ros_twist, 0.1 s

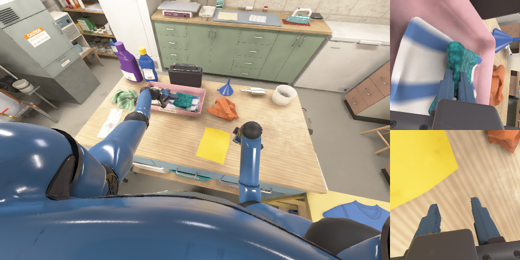R 498 -149 92, 39 0 -92, 85 -38 36, 48. L 758 297 56, 54 -64 -54, 0 -65 76, 9. Base. Camera 98 15 740, 52 11 -85, 21 -98 0

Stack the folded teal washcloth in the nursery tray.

right_twist: {linear: {x: 0.000, y: 0.000, z: 0.000}, angular: {x: 0.00, y: 0.00, z: 0.00}}
right_gripper: {position: 0.048}
left_twist: {linear: {x: -0.004, y: 0.001, z: 0.003}, angular: {x: -0.10, y: -0.04, z: 0.05}}
left_gripper: {position: 0.005}
cmd_vel: {linear: {x: 0.000, y: 0.000}, angular: {z: 0.00}}
